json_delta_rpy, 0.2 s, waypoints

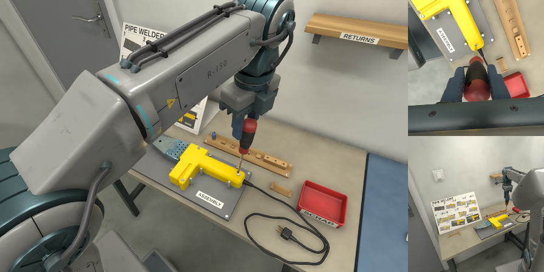R 489 -29 223, 0 1 -100, 99 -17 0, 32. Camera 192 -193 567, 49 46 -74, 67 -74 -3

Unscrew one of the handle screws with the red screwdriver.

{"arm": {"position": {"x": 2.7, "y": -1.4, "z": 0.4}, "rotation": {"roll": -0.3, "pitch": -0.1, "yaw": -50.6}, "grip": 0.21}}
